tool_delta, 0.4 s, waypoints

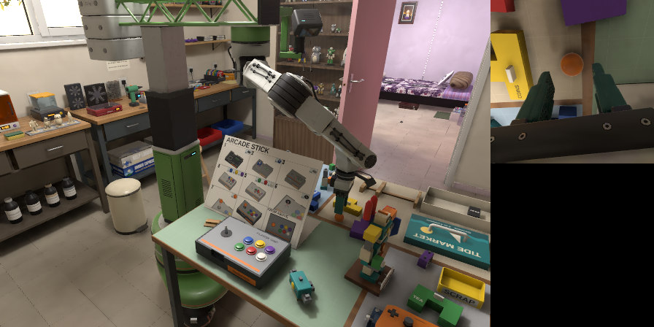R 342 622 925, 0 100 0, -50 0 -86, 50. Base. Camera 686, 0 43 90, 100 1 0

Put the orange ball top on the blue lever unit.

R499499544500500500500
